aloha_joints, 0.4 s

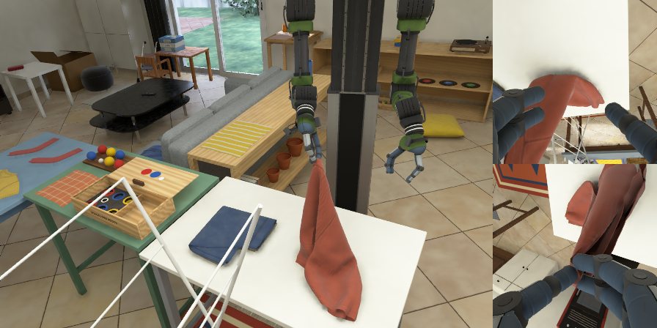R joints -15 12 106 -5 -48 -156, 671 -47 1203, 47 31 -83, -88 9 -46, 0, tips 0 -6 141, 12 7 144, -12 7 145. L joints 2 -10 118 -19 -65 -116, 520 230 1083, 38 -27 -88, 58 82 0, 60, tips 0 39 145, 12 -38 146, -12 -38 146. Torso joints 843. Base. Camera 1729 155 1852, -79 -33 -52, -34 94 -9
[0.039, -0.167, 2.061, -0.327, -1.131, -2.021, 0.47, 0.000, 0.039, 0.145, 0.012, -0.038, 0.146, -0.012, -0.038, 0.146, -0.256, 0.213, 1.854, -0.082, -0.840, -2.723, 0.00, 0.000, -0.006, 0.141, 0.012, 0.007, 0.144, -0.012, 0.007, 0.145, 0.843, 0.000, 0.000, 0.000]

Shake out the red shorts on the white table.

[0.039, -0.167, 2.060, -0.327, -1.131, -2.021, 0.48, 0.000, 0.039, 0.145, 0.012, -0.038, 0.146, -0.012, -0.038, 0.146, -0.296, 0.086, 1.888, -0.189, -0.848, -2.642, 0.00, 0.000, 0.013, 0.130, 0.012, -0.009, 0.136, -0.012, -0.011, 0.135, 0.843, 0.000, 0.000, 0.000]
